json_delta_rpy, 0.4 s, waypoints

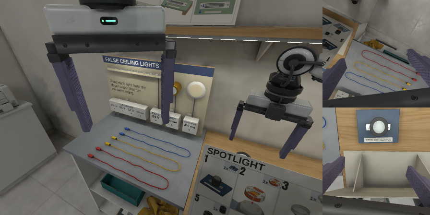R 423 -361 265, -1 0 -100, -67 -74 0, 128. L 372 13 444, 0 0 -100, 0 100 0, 128. Base. Camera 158 -14 595, 84 -14 -52, -16 -99 0

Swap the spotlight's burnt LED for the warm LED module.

{"right": {"position": {"x": 37.3, "y": -32.9, "z": -69.8}, "rotation": {"roll": 0.0, "pitch": -0.1, "yaw": -46.1}}, "left": {"position": {"x": 0.2, "y": 0.0, "z": 0.0}}, "base": {"forward": -0.1, "left": 0.0, "turn_left": 0.0}}
